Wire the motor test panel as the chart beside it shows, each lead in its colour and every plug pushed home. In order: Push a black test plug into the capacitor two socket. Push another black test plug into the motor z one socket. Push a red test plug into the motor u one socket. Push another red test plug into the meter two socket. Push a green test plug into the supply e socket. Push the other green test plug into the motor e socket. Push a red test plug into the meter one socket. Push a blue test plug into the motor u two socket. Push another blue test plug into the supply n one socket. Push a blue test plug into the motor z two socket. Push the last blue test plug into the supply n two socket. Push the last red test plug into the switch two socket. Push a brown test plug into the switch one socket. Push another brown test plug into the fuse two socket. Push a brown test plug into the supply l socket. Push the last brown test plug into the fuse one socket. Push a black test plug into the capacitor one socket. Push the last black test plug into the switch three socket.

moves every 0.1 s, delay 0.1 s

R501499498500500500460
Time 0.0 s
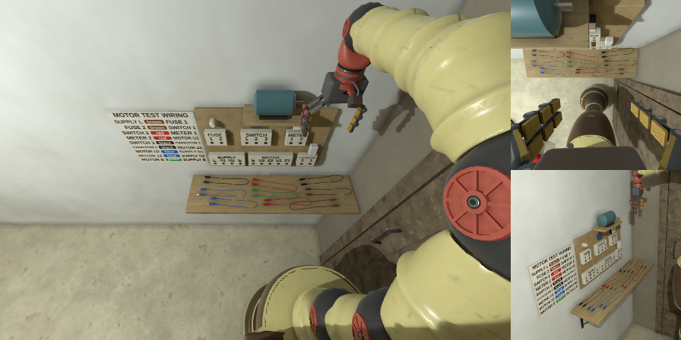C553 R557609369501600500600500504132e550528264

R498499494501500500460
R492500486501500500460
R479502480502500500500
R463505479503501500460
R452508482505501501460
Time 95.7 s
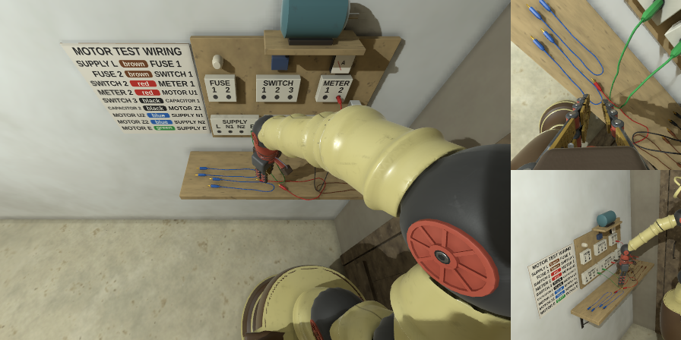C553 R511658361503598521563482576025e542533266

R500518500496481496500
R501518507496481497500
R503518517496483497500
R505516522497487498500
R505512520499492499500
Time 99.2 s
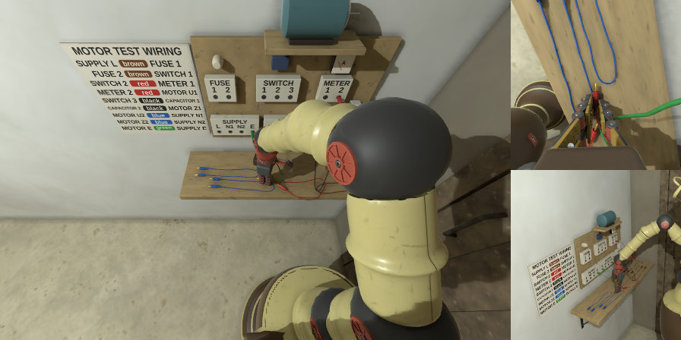C554 R513678370504599513528486595012e537540284

R501479492
R501485494
hold
R501497499
hold
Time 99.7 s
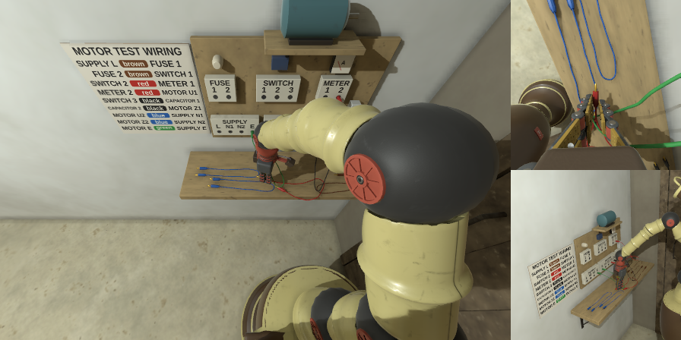C553 R513671367504599513528486595012e538537280

hold
R503487495501501499500
R506474492502503498500
R512459490503506495500
R518452490504509493500
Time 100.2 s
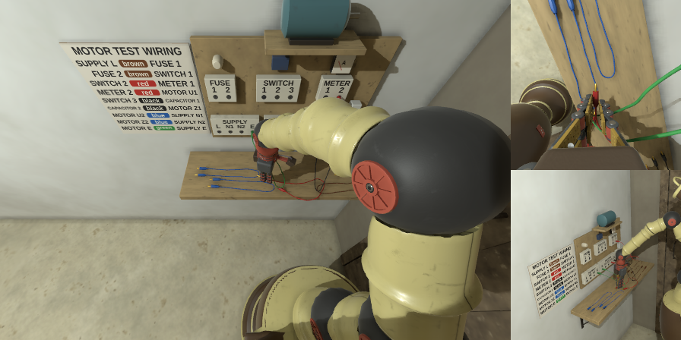C554 R515665365506599515530484594012e541534272

R522450494506512491500
R525454499507515490500
R526459503508516489500
R525463505508515489500
R525465506509515489500
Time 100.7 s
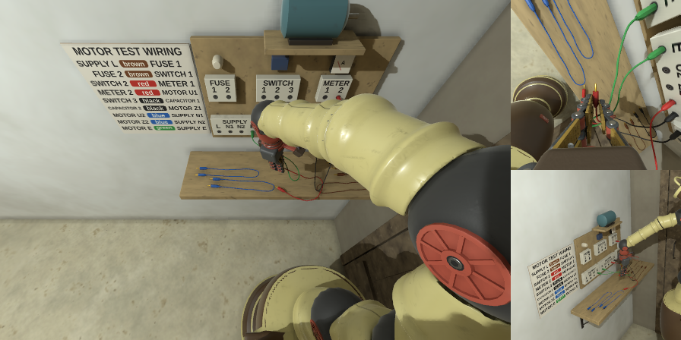C553 R526642364526594523547467582012e544531260

R525467506511515490500
R525469507512514490500
R524469508512514490500
R524470509512513490500
R524471510513513491500
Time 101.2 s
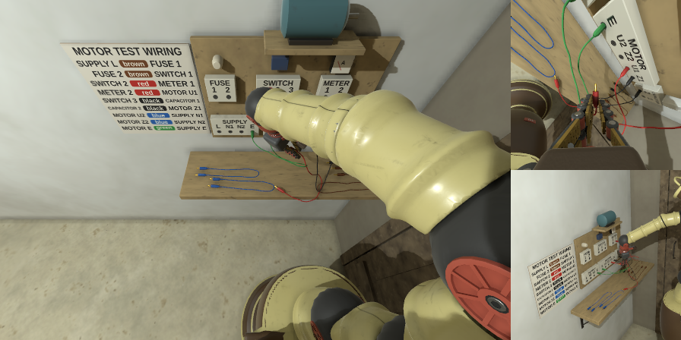C553 R538626368548582531558444560012e545531258

R525472511514512491500
R525472511515512491500
R525472513515512491500
R525472515516511491500
R526474517516510492500
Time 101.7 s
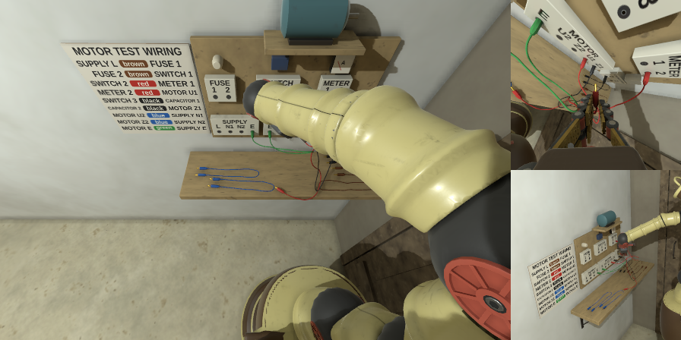C553 R550612375566565537558424530012e545531259

R525476519516509492500
R522483523515507493500
R517491526512506494500
R510497523508504496500
R505500516505502498500
